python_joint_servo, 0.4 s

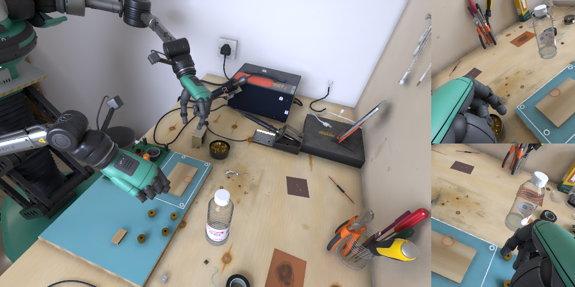R joints 57 24 -41 79 40 -64 36, 661 -88 90, 0 32 -95, 100 4 1, 31, tips 15 15 125, 16 79 125, 6 44 74, -10 40 66, -21 39 59. L joints 82 49 -80 88 70 -41 34, 642 147 121, 5 -30 -95, -97 22 -12, 25, tips 15 -19 124, 16 -74 125, 6 -43 73, -10 -40 65, -21 -39 59. Torso joints 218. Base. Camera 926 -399 558, -27 72 -64, 91 41 7
right.servo_j([0.987, 0.417, -0.716, 1.382, 0.705, -1.111, 0.635])
right.gripper.move(0.031)
right.move_thumb(0.015, 0.015, 0.125)
right.move_index(0.016, 0.079, 0.125)
right.move_middle(0.006, 0.044, 0.074)
right.move_ring(-0.010, 0.040, 0.066)
right.move_little(-0.021, 0.039, 0.059)
left.servo_j([1.433, 0.855, -1.403, 1.537, 1.230, -0.709, 0.598])
left.gripper.move(0.025)
left.move_thumb(0.015, -0.019, 0.124)
left.move_index(0.016, -0.074, 0.125)
left.move_middle(0.006, -0.043, 0.073)
left.move_ring(-0.010, -0.040, 0.065)
left.move_little(-0.021, -0.039, 0.059)
torso.move(0.218)
base.move(0.000, 0.000, 0.000)

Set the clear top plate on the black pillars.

right.servo_j([0.975, 0.402, -0.687, 1.300, 0.778, -1.042, 0.566])
right.gripper.move(0.032)
right.move_thumb(0.015, 0.014, 0.125)
left.servo_j([1.420, 0.710, -1.420, 1.447, 1.009, -0.837, 0.990])
left.gripper.move(0.032)
left.move_thumb(0.015, -0.014, 0.124)
left.move_index(0.015, -0.079, 0.125)
left.move_middle(0.006, -0.043, 0.074)
left.move_ring(-0.010, -0.040, 0.066)
left.move_little(-0.021, -0.039, 0.060)
